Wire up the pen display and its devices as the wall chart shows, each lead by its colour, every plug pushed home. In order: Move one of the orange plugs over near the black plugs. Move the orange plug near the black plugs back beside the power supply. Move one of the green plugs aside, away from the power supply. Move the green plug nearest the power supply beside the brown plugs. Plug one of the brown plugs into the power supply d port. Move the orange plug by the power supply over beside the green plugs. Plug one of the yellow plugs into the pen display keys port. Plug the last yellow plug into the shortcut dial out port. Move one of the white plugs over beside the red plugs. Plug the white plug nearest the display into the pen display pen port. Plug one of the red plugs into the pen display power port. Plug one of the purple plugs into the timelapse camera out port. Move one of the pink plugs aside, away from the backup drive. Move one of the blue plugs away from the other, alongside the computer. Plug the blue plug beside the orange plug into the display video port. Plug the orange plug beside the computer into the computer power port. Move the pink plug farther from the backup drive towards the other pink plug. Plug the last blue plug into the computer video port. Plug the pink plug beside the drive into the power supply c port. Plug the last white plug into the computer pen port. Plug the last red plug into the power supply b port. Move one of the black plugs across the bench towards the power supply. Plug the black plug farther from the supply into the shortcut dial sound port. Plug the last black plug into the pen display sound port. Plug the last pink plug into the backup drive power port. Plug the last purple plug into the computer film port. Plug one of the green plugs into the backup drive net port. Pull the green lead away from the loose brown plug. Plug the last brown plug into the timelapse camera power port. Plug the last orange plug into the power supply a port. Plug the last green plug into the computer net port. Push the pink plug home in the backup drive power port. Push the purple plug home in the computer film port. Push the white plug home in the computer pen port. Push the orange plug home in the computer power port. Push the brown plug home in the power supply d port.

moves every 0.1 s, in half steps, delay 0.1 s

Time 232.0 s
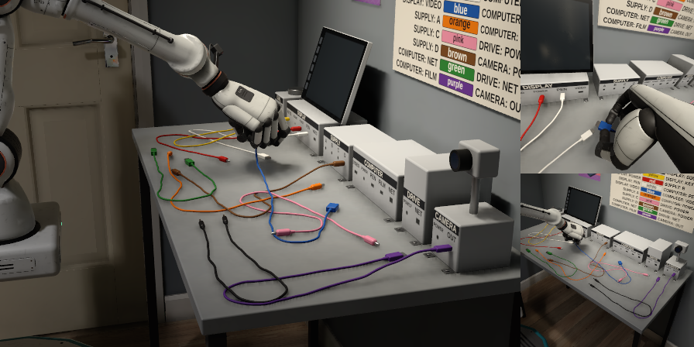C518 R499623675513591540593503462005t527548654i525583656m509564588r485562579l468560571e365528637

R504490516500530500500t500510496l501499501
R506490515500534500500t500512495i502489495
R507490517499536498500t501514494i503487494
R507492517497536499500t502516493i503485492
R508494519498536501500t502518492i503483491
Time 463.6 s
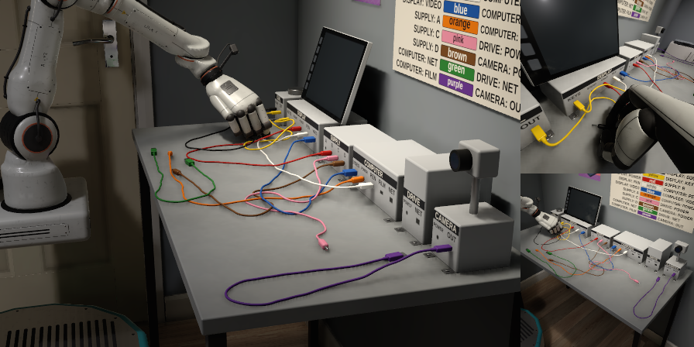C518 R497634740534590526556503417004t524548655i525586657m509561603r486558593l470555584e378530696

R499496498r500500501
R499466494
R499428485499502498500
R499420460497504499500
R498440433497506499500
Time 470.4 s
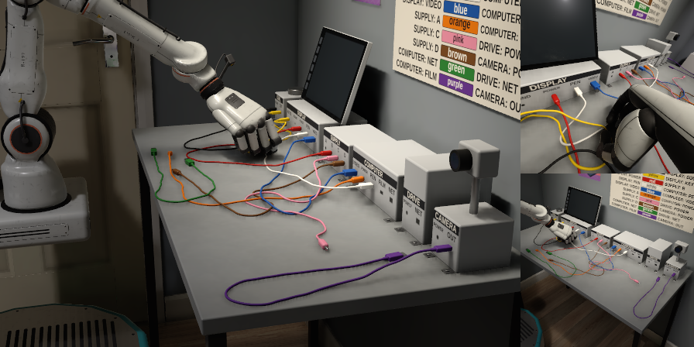C518 R499634697525592529572502430007t525547655i525588656m509562605r486558591l470555584e366527684

R497470499r500500502
R499448498i500499500r500499502
R500438500i501497500
R500450500
R498474501i500498500
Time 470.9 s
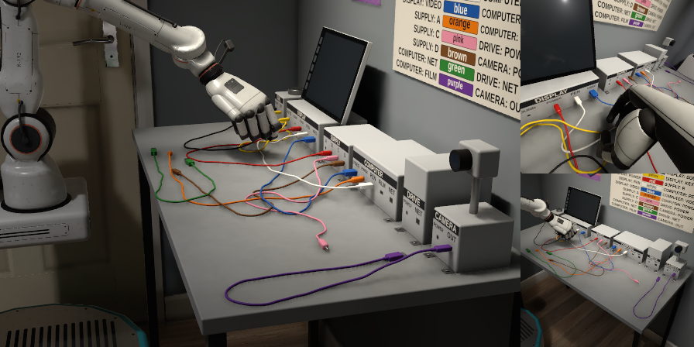C518 R498623697525592529572502430007t525547655i525588657m509562605r486557594l470555585e361527683

hold
R500500500i500499500
hold
R497492515500498500500
R493472558
R490460599501496497500
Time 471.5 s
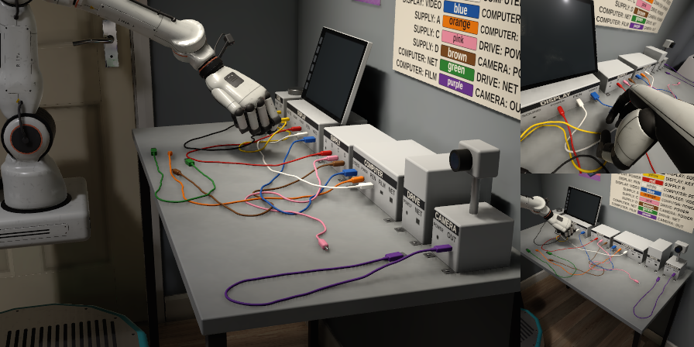C518 R498620703525592529572502431006t525547654i525587657m509562605r486557594l470555585e360527683

R487474616502496495500
R487498611503496496500
R487518598503494496500
R492526577
R493524554504496498500
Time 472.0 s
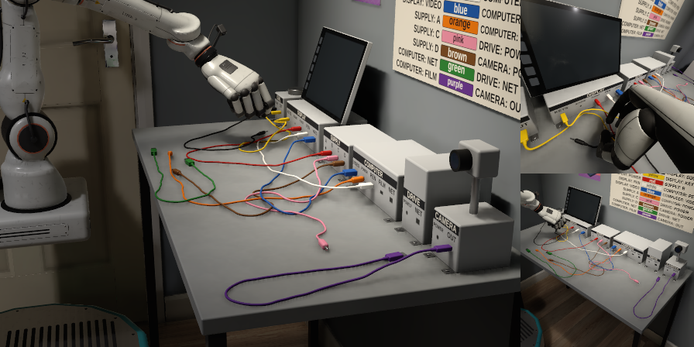C518 R495620730528591530574500433006t525547654i525587657m509562605r486557594l470555585e363527685

R496518534
R497508515
hold
hold
hold
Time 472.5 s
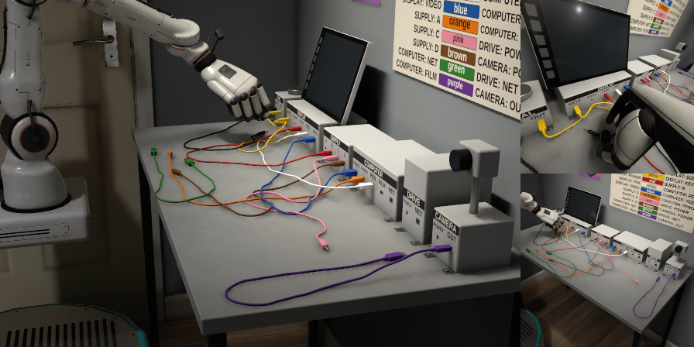C518 R494622735527591531575500434006t525547654i525587657m509562605r486557594l470555585e365527687

R513526516503506501500
R527550533504512503500
R522554529502510504500
R509540513
R501528502
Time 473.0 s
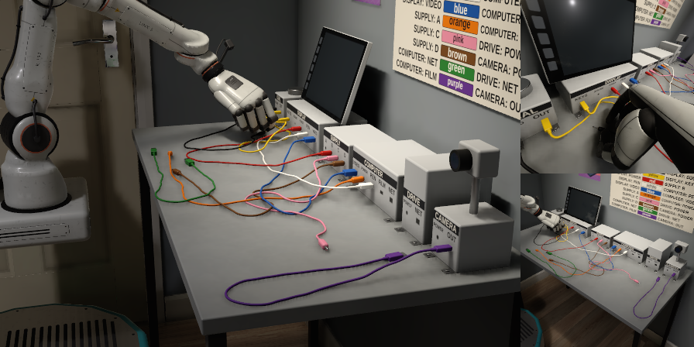C518 R498632740527591531571503429006t525547654i525587657m509562605r486557594l470555585e375529693

R499520498
R499510498
hold
hold
Rt500504500i500495500
hold
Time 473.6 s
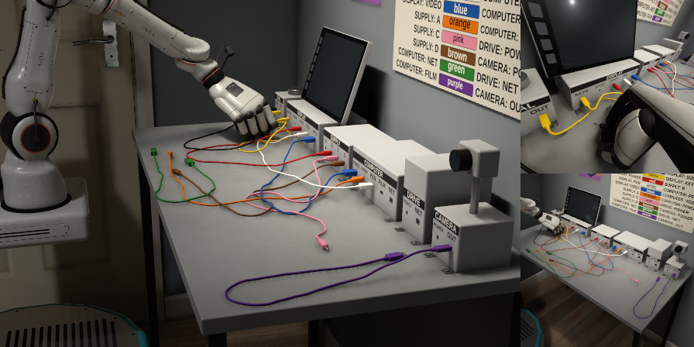C518 R499635740528591531571502430006t525547654i526586656m509562605r486557594l470555585e376529694

hold
Rt499503500i500496500
Ri500496500
Rt499503500i500496500
Rt500503498i501496498m499500499r500500499
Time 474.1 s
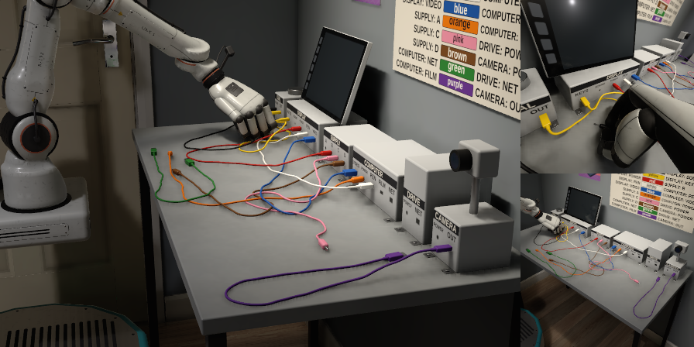C518 R499635740528591531571502430000t525552654i526580657m509562605r486557594l470555585e376529694

Rt501511495i502489494m500500496r500501496l501501497
Rt502519490i504482489m500499495r500500496l501501496
Rt503520490i504480489m500500495r500500496
Rm500500495r500500496l501501496
Rm500500496r500500496
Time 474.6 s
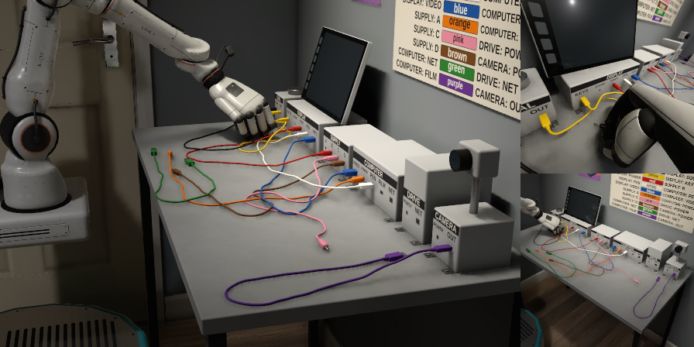C518 R499635740528591531571502430000t525554653i526579656m509561599r486557589l470556581e376529694

Rm500500496r500501496l501501497
Ri504481488m500500496r499501496l500501497
Rm500500496r499501496l500501497
R495486496502506499500m500500496r499501496l500501497
R489458492502516499500m500501497r500501497l500501497
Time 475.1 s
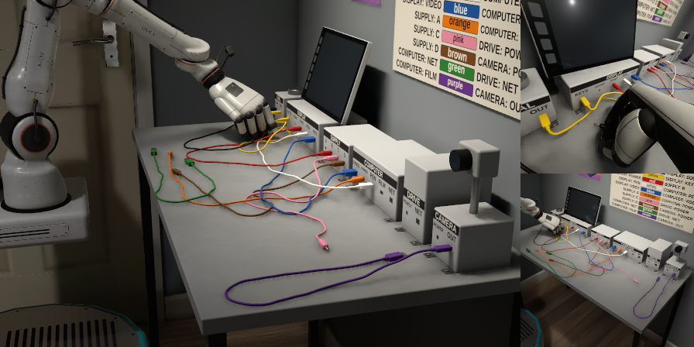C518 R498635740528591531571502429000t525554653i526579657m509562593r486558583l470558575e376529693

R486444487500524500500t502517492i503482489m500501497r500502497
R486462483500532500500t502517491m500502498l500501498
R489480479501536502500t502518491i503480488r499502499
R490488478501536502500r499502499
R495488478501536502500
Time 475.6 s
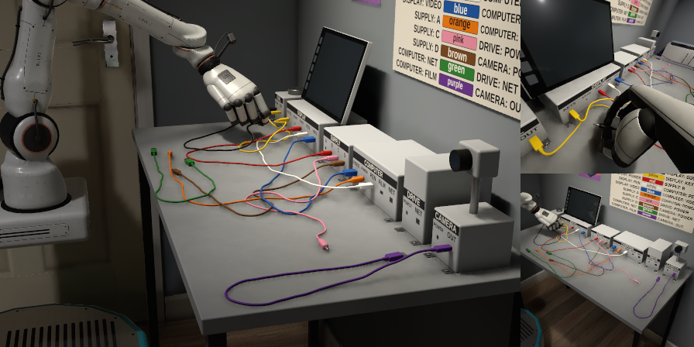C518 R496626736536590524549503413000t525555653i527579657m509564589r486560579l469560572e374529694

R495490478499536503500
R495490478498536501500
R496490480500534500500
R498492483501526502500
R499496489499514503500
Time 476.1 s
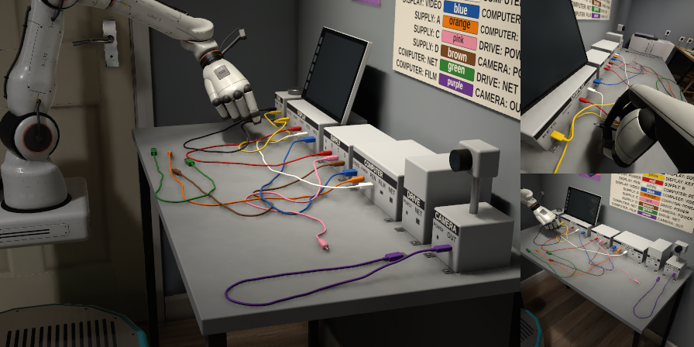C518 R495623729541590512519504402000t524555653i526579657m509564589r485561579l469560572e379531698

hold
Rt502514493i503484490m500501499
Rt502510495i502488493m500501498r500501498l500501499
Rt502507497i502491495
Rr500501499
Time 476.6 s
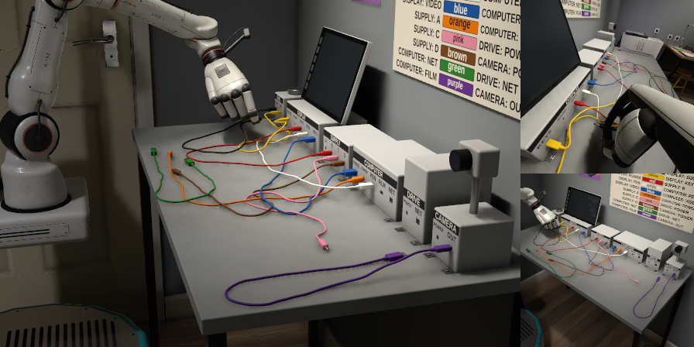C518 R495623729541591510515504401000t525554653i526579657m509565588r485561578l468560571e380531698

Rm500500501r500500501l501499501
hold
hold
R538498507501500497500
R574498515501498497500
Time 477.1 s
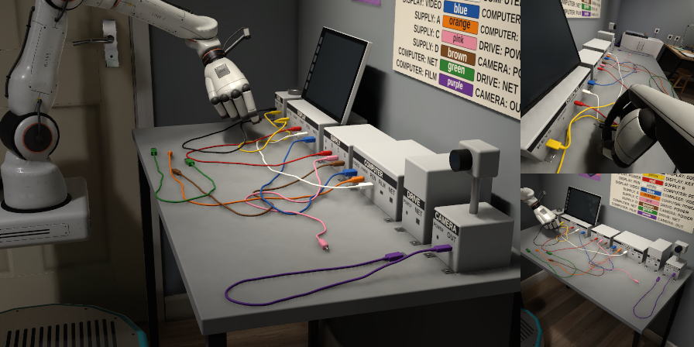C518 R498623729541590510515504401000t525554654i526579657m509565588r486561579l469560572e382532700

R577502516t501510496i502489494m500499501
R556502511501498497500t501512494i502487492
R535500506t502514493i503485491
R525500505t502516492i503484490
Rt502515493
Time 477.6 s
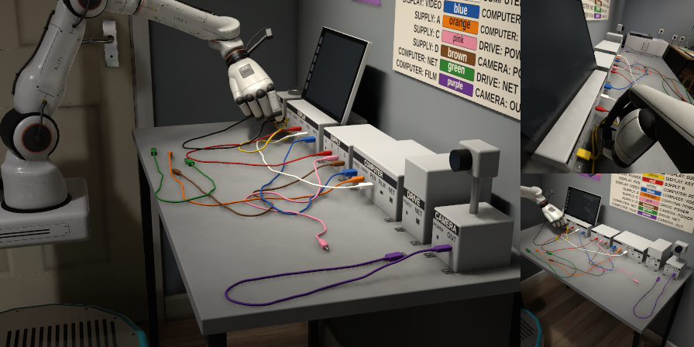C518 R512624733541590510517504401000t525554653i526579657m509564589r486561579l469560572e393537705

Rt501511495i502488493m500501498r500501499l500500499
Rt501507497i502491495
R499498498m500500499
Rm500500501l501500501
R500506500502500495500
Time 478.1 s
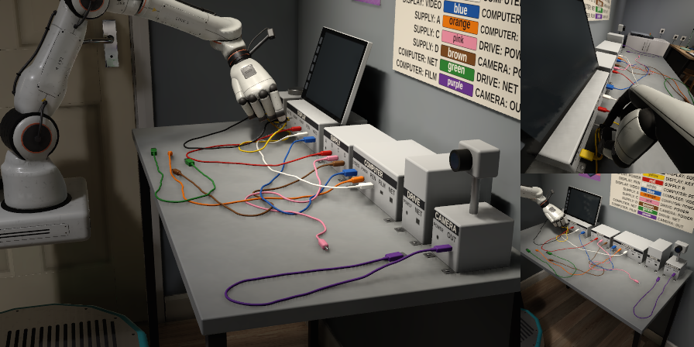C518 R513624733542590511517504402000t525554653i526579657m509564588r486562578l468560571e393537705

R500512500502502492500
R500514500502502492500t501509496r500499500
R500510500501500493500t501508497
Ri502490495
hold
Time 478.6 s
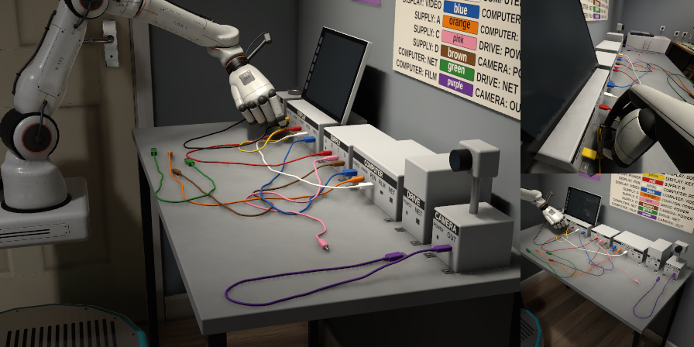C518 R514627733547587511517504401000t525554654i526579657m509565588r486561579l468560572e392537705

hold
hold
R504498500
R512498501
R509498500
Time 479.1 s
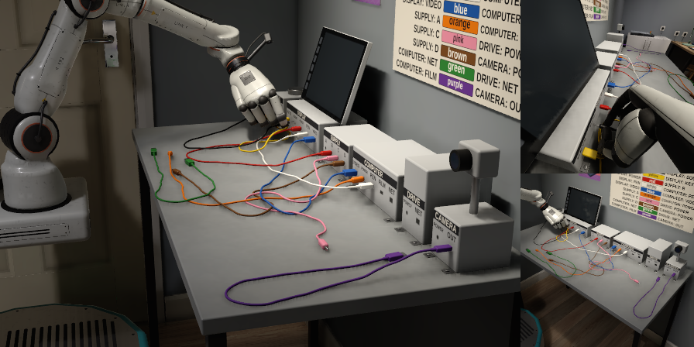C518 R515627734547587511516504401000t524554654i527579657m509565588r486561579l468560572e393538706

Rt502510496i502489494
Rt502512495i502487493
Rt502514494i502485492
Rt503517492i503482489
R497498499t504519491i504480488
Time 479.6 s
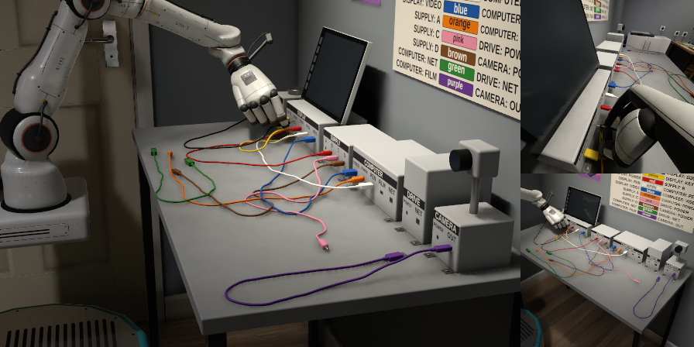C518 R515627734547587511516504401000t523554653i526579657m509565588r486561579l468560572e393538706

R492498498t504520490i504479487
R494496497i504479487
R496494497t502516492i502482489
Rt502512495i502486492m500500498r499501498l500501499
Rt501508496i500489494m500500499r499501499
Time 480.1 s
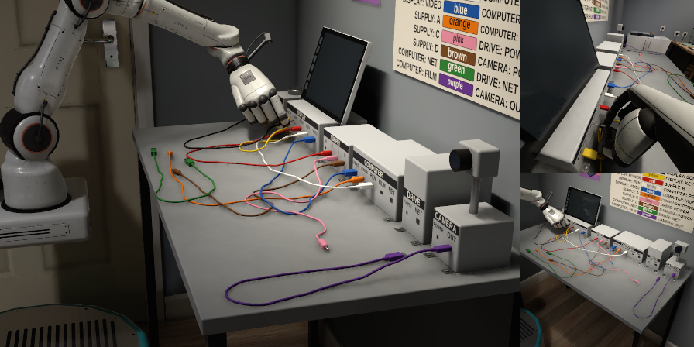C518 R514626733547587511517504401000t525554654i530579658m509565588r486561579l468560572e393537705

Rt501509496l501500500
Rm500500501
hold
hold
R497496499
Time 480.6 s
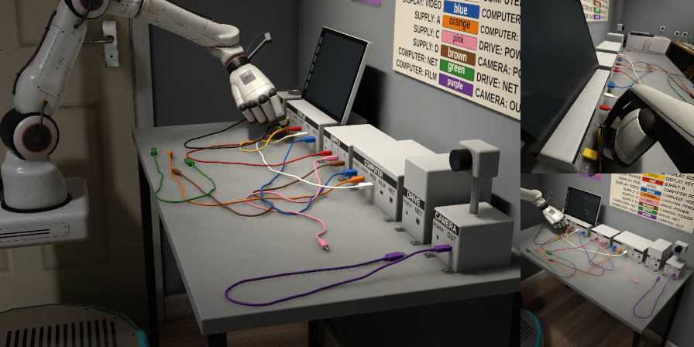C518 R514626733547587511517504401000t524554654i526579657m509565588r485562578l468560571e393537705

Rm500499501r500499501
hold
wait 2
R498496501
hold
hold
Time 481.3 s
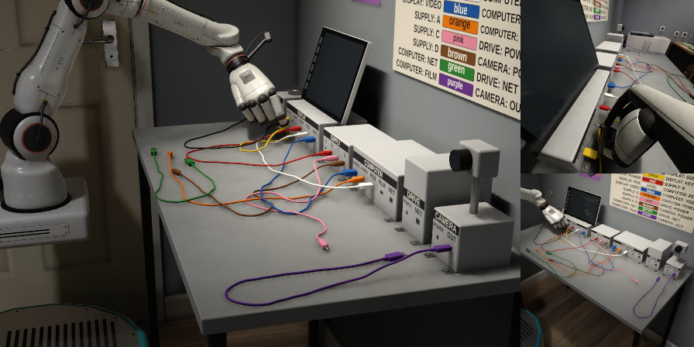C518 R514626734547587511517504401000t524554654i526579657m509564589r485561579l469560572e393537705

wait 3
R498496496
hold
R499498498
hold
hold
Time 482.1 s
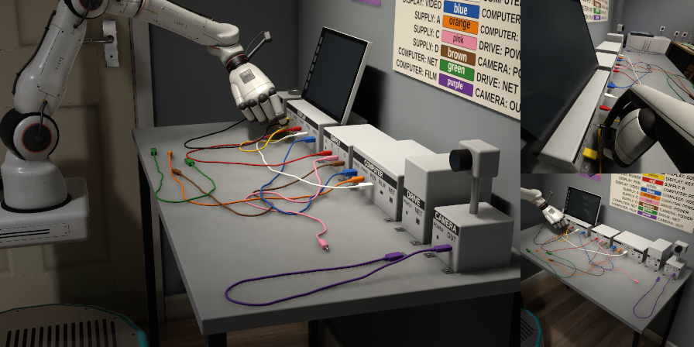C518 R514626734547587511517504401000t524554654i526579657m509564589r485561579l469560572e393537705

R504498500
R510498501
hold
R504496500t503511495i503487493
Rt503513494i503485492
